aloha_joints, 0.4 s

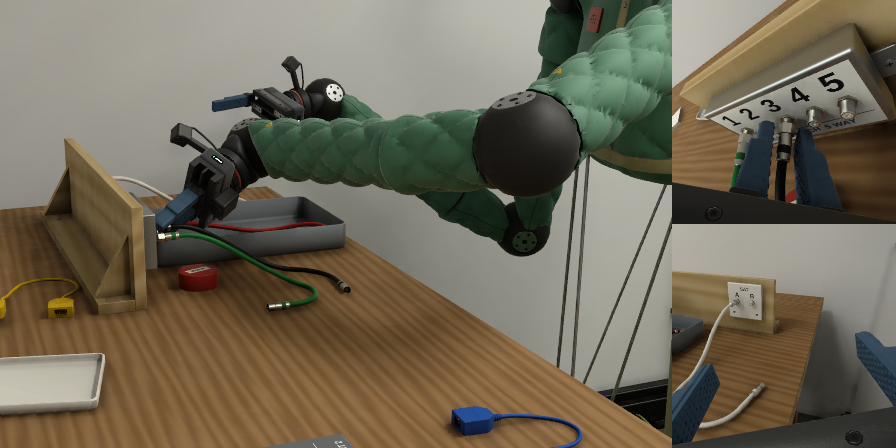R joints 1 16 14 125 57 -49 136, 726 -348 135, 91 41 -7, 41 -87 26, 110. L joints 70 36 -88 100 7 -100 -134, 902 220 81, 71 59 -38, 11 -63 -77, 17. Torso joints 642. Camera 977 1631 452, -21 -94 -25, -98 22 0
[1.229, 0.627, -1.543, 1.743, 0.119, -1.753, -2.337, 0.16, 0.018, 0.276, 0.251, 2.175, 0.988, -0.852, 2.370, 1.00, 0.642]

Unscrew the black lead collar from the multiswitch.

[1.264, 0.591, -1.618, 1.702, 0.073, -1.825, -2.440, 0.16, 0.018, 0.276, 0.251, 2.175, 0.990, -0.852, 2.370, 1.00, 0.642]
